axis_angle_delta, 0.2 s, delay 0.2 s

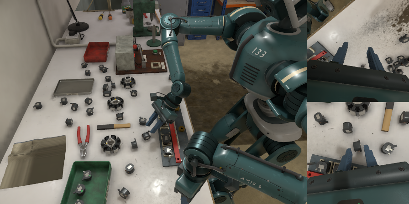R 465 32 860, 58 19 -79, 38 -92 6, 31. L 379 381 962, 0 0 -100, 71 70 0, 49. Base. Camera 504 660 1568, -6 -74 -67, -100 8 -1

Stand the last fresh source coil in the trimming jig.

right position: 1.0 0.6 -2.9; rotation: 0.78 0.39 -0.49 0.1
left position: 0.0 0.0 0.0; rotation: -0.88 -0.35 0.31 0.2
base: 0.0 0.0 0.0
